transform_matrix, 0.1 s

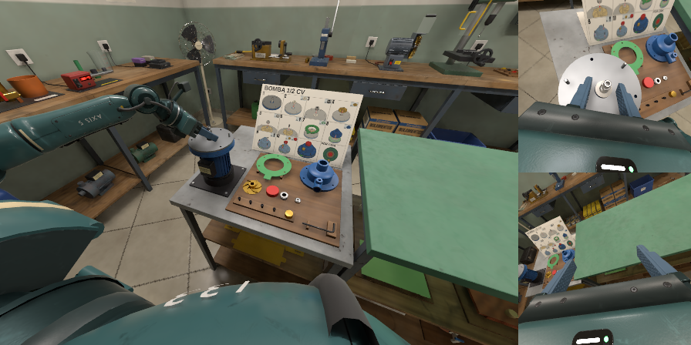R 214 -502 483, 86 4 -50, -3 -99 -14, 110. L 532 361 201, 60 -36 -71, -51 -86 1, 44. Base. Head 20 42. Camera 107 29 497, 69 26 -68, 35 -94 0
right matrix: 0.503 -0.035 0.863 0.214 -0.141 -0.989 0.042 -0.502 0.852 -0.143 -0.503 0.483; gripper: 0.110
left matrix: 0.614 -0.507 0.605 0.532 -0.356 -0.862 -0.360 0.361 0.704 0.006 -0.710 0.201; gripper: 0.044
base: 0.000 0.000 0.000
head: 0.355 0.741

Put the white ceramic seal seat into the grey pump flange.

left matrix: 0.615 -0.506 0.605 0.529 -0.356 -0.862 -0.360 0.362 0.704 0.006 -0.710 0.208
head: 0.353 0.741
